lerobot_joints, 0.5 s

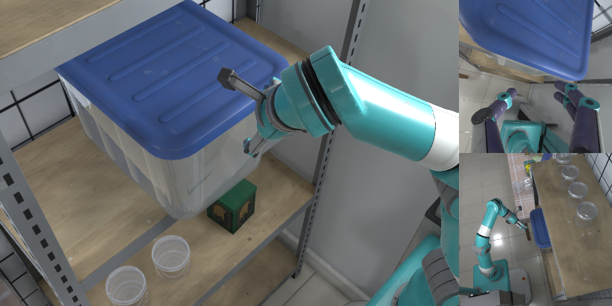R joints 41 11 51 -84 129 55, 227 -325 275, -26 -56 -79, -85 -26 46, 55, tips 0 -35 122, 10 34 123, -10 34 123. Torso joints 533. Camera 603 -9 785, -45 -46 -77, -71 70 1
{"j1.pos": 41.2, "j2.pos": 10.5, "j3.pos": 50.9, "j4.pos": -84.1, "j5.pos": 129.4, "j6.pos": 54.6, "grip.pos": 52, "thumb_x.pos": 0.0, "thumb_y.pos": -35.3, "thumb_z.pos": 122.3, "index_x.pos": 9.7, "index_y.pos": 33.9, "index_z.pos": 123.0, "middle_x.pos": -9.7, "middle_y.pos": 34.0, "middle_z.pos": 123.0, "t1.pos": 533.1}

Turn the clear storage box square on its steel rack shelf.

{"j1.pos": 29.7, "j2.pos": 20.0, "j3.pos": 50.7, "j4.pos": -90.2, "j5.pos": 116.7, "j6.pos": 40.8, "grip.pos": 52, "thumb_x.pos": 0.0, "thumb_y.pos": -35.7, "thumb_z.pos": 122.4, "index_x.pos": 9.7, "index_y.pos": 34.4, "index_z.pos": 123.0, "middle_x.pos": -9.7, "middle_y.pos": 34.4, "middle_z.pos": 123.0, "t1.pos": 533.1}
